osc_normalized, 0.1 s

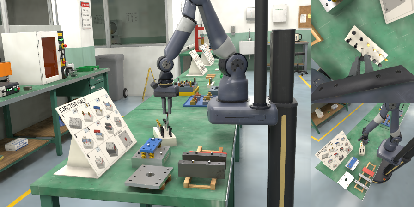R 360 131 147, 0 0 -100, 98 -19 0, 15. Base. Camera 5 1712 531, 25 -95 -21, -97 -24 -5

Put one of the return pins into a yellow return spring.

[0.006, 0.081, 0.087, 0.000, 0.000, 0.000, 0.99, 0.000, 0.000, 0.000]
